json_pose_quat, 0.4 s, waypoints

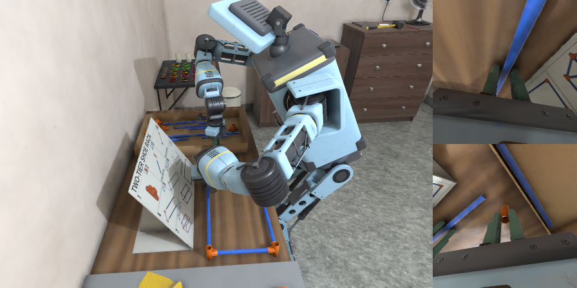R 365 12 69, 0 1 -100, -41 -91 0, 15. L 408 178 18, 1 -47 -88, 100 1 0, 22. Base. Camera 379 1039 770, -1 -83 -55, -100 4 -3
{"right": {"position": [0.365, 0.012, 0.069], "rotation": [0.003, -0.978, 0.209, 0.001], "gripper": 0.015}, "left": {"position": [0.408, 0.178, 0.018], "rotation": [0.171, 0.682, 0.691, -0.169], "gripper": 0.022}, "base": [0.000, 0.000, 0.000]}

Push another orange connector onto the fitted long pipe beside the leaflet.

{"right": {"gripper": 0.000}, "left": {"position": [0.408, 0.178, 0.017], "gripper": 0.000}}
